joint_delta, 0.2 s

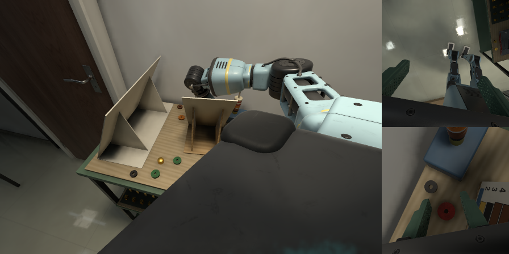R joints 94 64 -93 84 -114 95 135, 452 -553 75, -18 -42 -89, -92 39 0, 47. L joints 151 59 -91 131 -47 102 -103, 260 240 389, 0 0 -100, 0 -100 0, 110. Torso joints 482. Base. Head -46 46. Camera 115 -58 556, 49 -50 -71, -72 -70 0

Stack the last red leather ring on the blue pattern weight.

R478450512418525492555500 L500500500501501500501500 B500500500
